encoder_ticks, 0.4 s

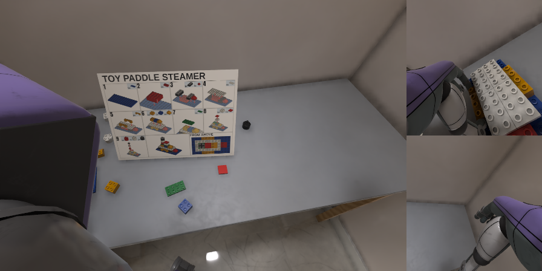R joints 131 44 -62 95 -101 107 -133, 494 -192 598, 0 0 -100, 100 0 0, 96, tips 15 -12 123, 21 106 124, 4 106 125, -13 107 122. L joints -18 10 42 113 -7 -95 103, 45 522 22, 0 3 -100, 72 -70 -2, 39, tips 16 -10 116, 15 -83 118, 6 -45 63, -10 -43 56. Torso joints 475. Base. Head 30 55. Camera 127 36 614, 50 29 -82, 50 -87 0
3540,2547,1344,3134,904,3268,536,96,15,-12,123,21,106,124,4,106,125,-13,107,122,1846,2158,2526,3329,1970,969,3214,39,16,-10,116,15,-83,118,6,-45,63,-10,-43,56,475,0,0,2048,2390,2673

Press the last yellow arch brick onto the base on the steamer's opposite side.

3540,2545,1344,3134,904,3269,537,96,15,-12,123,21,106,124,4,106,125,-13,107,122,1832,2178,2505,3309,1991,978,3242,23,17,-26,114,17,-67,115,6,-45,63,-10,-43,56,476,0,0,2048,2390,2673
